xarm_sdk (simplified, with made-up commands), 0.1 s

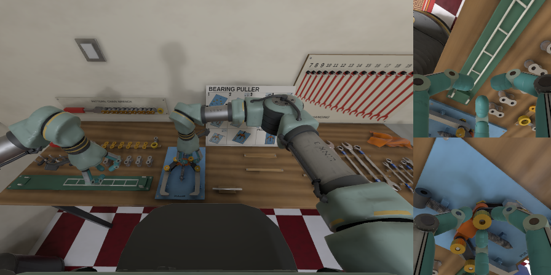R 475 75 54, 0 0 -100, -100 -9 0, 30, tips 0 -23 147, 20 11 146, -20 11 146. L 379 378 100, 0 0 -100, 49 87 0, 24, tips 0 20 133, 17 -10 133, -17 -10 133. Base. Head 0 46. Camera 121 3 566, 69 0 -73, 0 -100 0
right.set_servo_cartesian([474.6, 74.6, 54.1, -180.0, -0.2, -85.1])
right.set_gripper_position(180)
right.move_thumb(0.0, -23.4, 146.9)
right.move_index(19.6, 11.2, 146.5)
right.move_middle(-20.2, 11.1, 146.4)
left.set_servo_cartesian([379.3, 378.2, 100.4, 180.0, 0.0, 150.7])
left.set_gripper_position(145)
left.move_thumb(0.0, 20.5, 132.7)
left.move_index(17.4, -9.8, 132.6)
left.move_middle(-17.3, -9.9, 132.8)
base.move(0.0, 0.0, 0.0)
head.move(0.1, 45.8)

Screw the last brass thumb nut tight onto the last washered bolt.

right.set_servo_cartesian([474.8, 74.5, 54.4, -180.1, -0.2, -44.1])
right.set_gripper_position(184)
right.move_thumb(0.0, -23.0, 146.9)
right.move_index(19.9, 11.3, 146.6)
right.move_middle(-20.4, 11.3, 146.2)
left.set_servo_cartesian([379.2, 378.0, 100.5, 180.0, 0.0, 150.7])
left.set_gripper_position(144)
left.move_thumb(0.0, 20.2, 132.6)
left.move_index(17.5, -9.8, 132.5)
left.move_middle(-17.4, -9.9, 132.7)
base.move(0.0, -0.1, 0.0)
